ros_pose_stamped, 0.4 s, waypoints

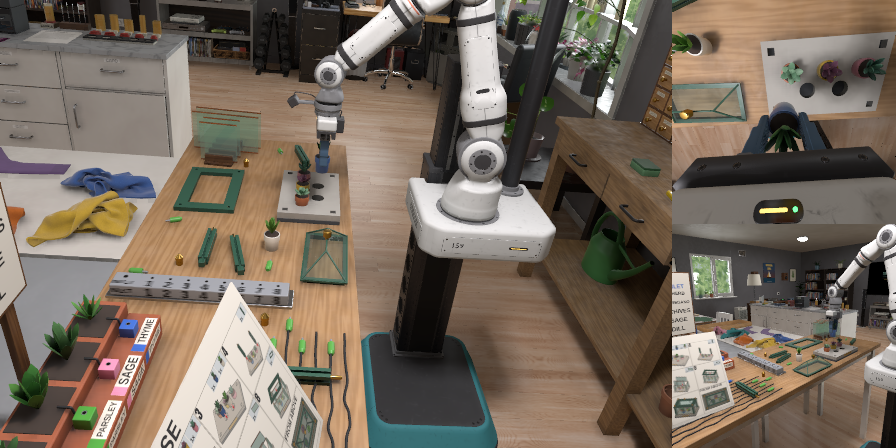R -4 -388 176, 1 -2 -100, -100 -1 -1, 39. Base. Camera 1294 -432 733, -86 6 -50, 3 100 8
pose: {position: {x: -0.0044, y: -0.3882, z: 0.1760}, orientation: {x: 0.711, y: -0.703, z: 0.008, w: 0.003}}
gripper: {position: 0.0386}
base: {forward: 0.0000, left: 0.0000, turn_left: 0.000}

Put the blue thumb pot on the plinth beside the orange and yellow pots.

pose: {position: {x: -0.0470, y: -0.3804, z: 0.1258}, orientation: {x: 0.704, y: -0.710, z: 0.003, w: 0.002}}
gripper: {position: 0.0284}
